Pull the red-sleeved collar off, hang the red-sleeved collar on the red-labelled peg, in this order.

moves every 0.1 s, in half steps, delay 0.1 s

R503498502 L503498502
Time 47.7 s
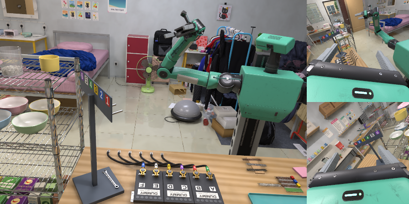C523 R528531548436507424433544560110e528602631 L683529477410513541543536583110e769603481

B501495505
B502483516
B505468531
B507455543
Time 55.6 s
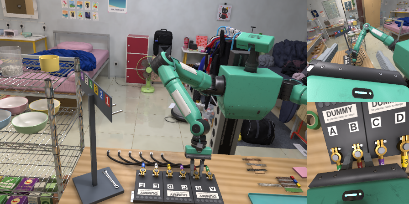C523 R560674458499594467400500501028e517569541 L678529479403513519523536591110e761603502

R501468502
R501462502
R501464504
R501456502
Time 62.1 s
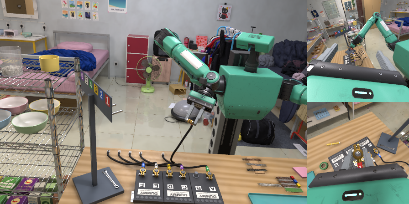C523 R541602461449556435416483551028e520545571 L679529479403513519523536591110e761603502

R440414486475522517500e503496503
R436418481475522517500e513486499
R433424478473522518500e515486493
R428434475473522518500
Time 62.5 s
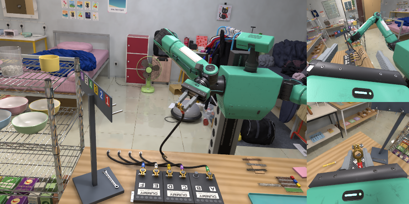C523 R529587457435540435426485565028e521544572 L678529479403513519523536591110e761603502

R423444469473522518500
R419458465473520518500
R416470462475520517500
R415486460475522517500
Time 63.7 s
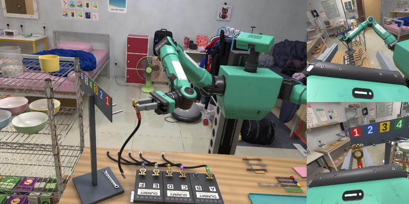C523 R490583438412499452452500588028e522552551 L678529479403513519523536591110e761603502

hold
hold
hold
hold
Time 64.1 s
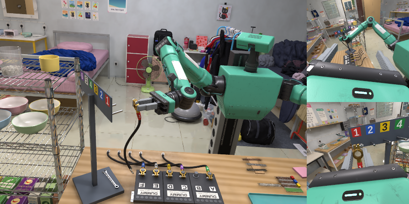C523 R490583438412499452452500588028e522552551 L678529479403513519523536591110e761603502

hold
hold
hold
hold
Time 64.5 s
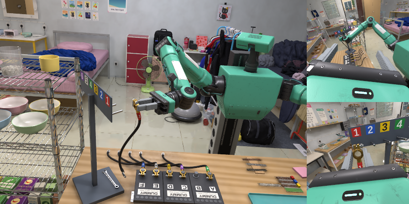C523 R490583438412499452452500588028e522552551 L678529479403513519523536591110e761603502

hold
hold
hold
hold
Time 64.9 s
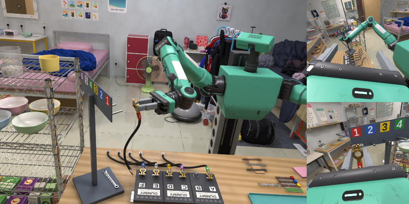C523 R490583438412499452452500588028e522552551 L678529479403513519523536591110e761603502

R481500493498498504500
R460504484497494508500
R455506481497494508500
R463504482497494505500
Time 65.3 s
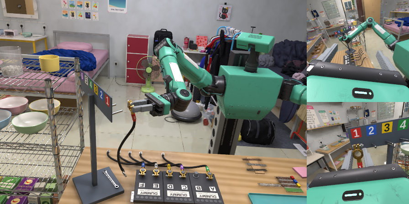C523 R483584434414495449449499586028e521555550 L678529479403513519523536591110e761603502

R471500485
R477500488498498501500
R480500489
R478502487
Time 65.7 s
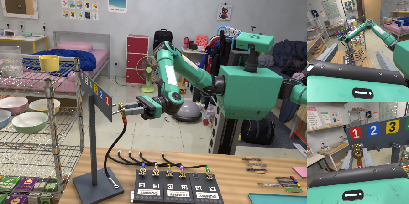C523 R477585431415494448448500585028e520558548 L678529479403513519523536591110e761603502

R478502487
R480502489
R482502492
R488504495
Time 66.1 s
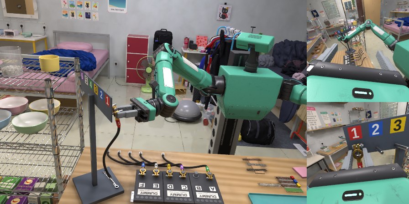C523 R472587428415494448448500585028e520560546 L678529479403513519523536591110e761603502

hold
R501496502
hold
hold
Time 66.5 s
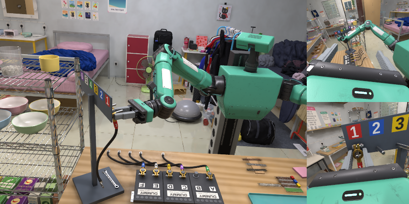C523 R471587427415494448448500585028e520561545 L678529479403513519523536591110e761603502

hold
hold
hold
R505494503
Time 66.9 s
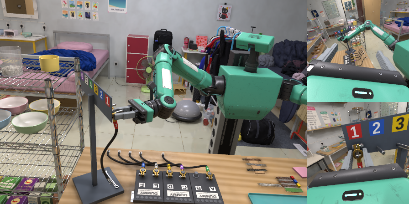C523 R471587427415494448448500585028e520561545 L678529479403513519523536591110e761603502

hold
hold
hold
hold
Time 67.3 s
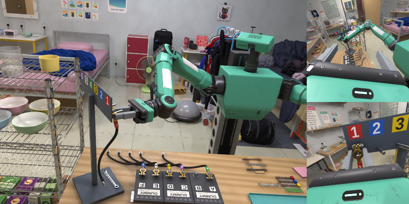C523 R471587427415494448448500585028e520560545 L678529479403513519523536591110e761603502

R503496503498500501522
hold
hold
hold
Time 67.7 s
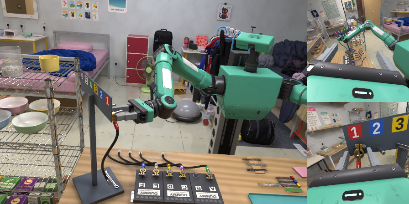C523 R471587427415493448448500585050e520561545 L678529479403513519523536591110e761603502

R505498506
R523494517
R545488530e506478513
R569480543
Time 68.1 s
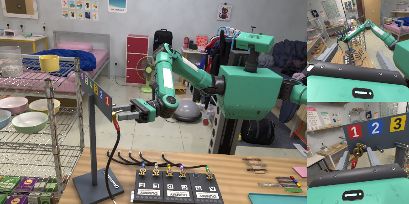C523 R478586431415493448448500585050e520558547 L678529479403513519523536591110e761603502

R586478553
R594478559
R587480554
R553486533
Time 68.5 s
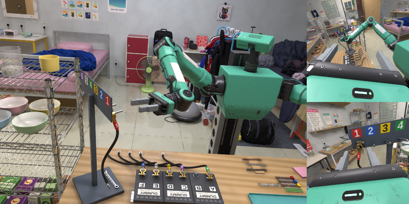C523 R494582441415493448447500585050e521552555 L678529479403513519523536591110e761603502

R519494513
hold
hold
hold
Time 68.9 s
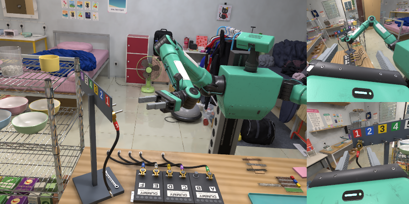C523 R496582442415493448448500585050e521551555 L678529479403513519523536591110e761603502

hold
hold
hold
hold
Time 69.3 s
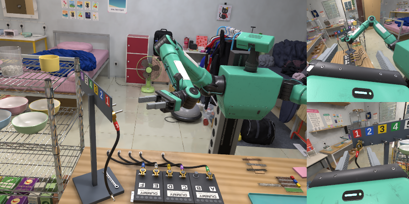C523 R496582443415493448448500585050e521551555 L678529479403513519523536591110e761603502

hold
hold
hold
hold
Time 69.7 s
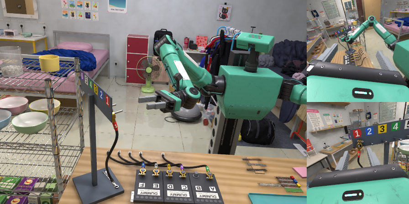C523 R496582442415493448448500585050e521551555 L678529479403513519523536591110e761603502

hold
hold
hold
hold
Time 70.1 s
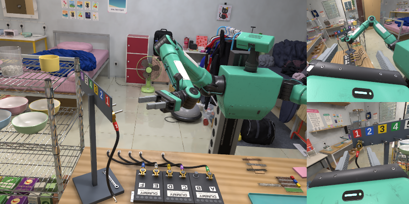C523 R496582442415493448448500585050e521551555 L678529479403513519523536591110e761603502

hold
hold
hold
hold
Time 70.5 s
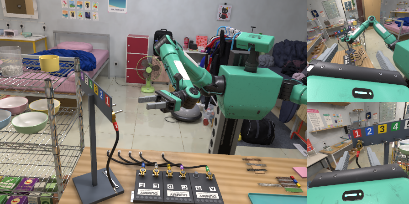C523 R496582442415493448448500585050e521551555 L678529479403513519523536591110e761603502

hold
hold
hold
hold
